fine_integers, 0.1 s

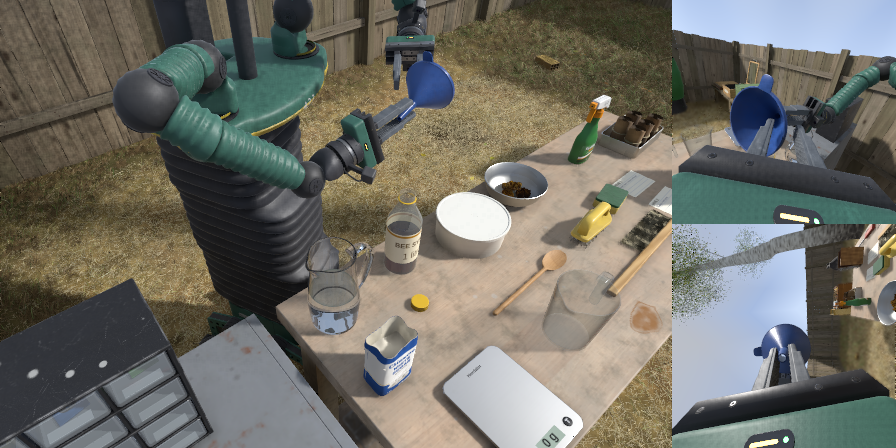R 491 -80 394, 44 86 25, 24 15 -96, 17. L 460 4 413, 30 -93 -20, -95 -30 -7, 35. Base. Camera 740 -891 851, -34 65 -68, 90 44 -2
49097,-8029,39425,-13248,2152,-5283,1733,46010,395,41336,15796,-12368,13578,3491,0,0,0

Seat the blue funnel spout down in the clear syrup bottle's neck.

49104,-8033,39429,-13244,2152,-5283,1458,46059,459,41291,15794,-12368,13576,3191,2,-19,0
